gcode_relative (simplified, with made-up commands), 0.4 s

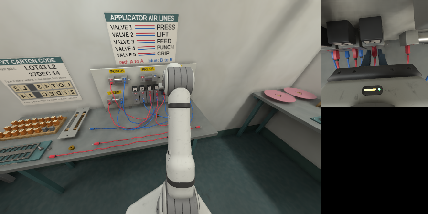R 689 -311 144, 46 -14 -88, -30 -95 -1, 20. Base. Head -29 37. Camera 0 108 601, 70 -39 -60, -49 -87 0

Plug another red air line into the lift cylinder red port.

G91 G1 X0.5 Y0.3 Z0.5 A0.0 B0.0 C0.0 S25.5
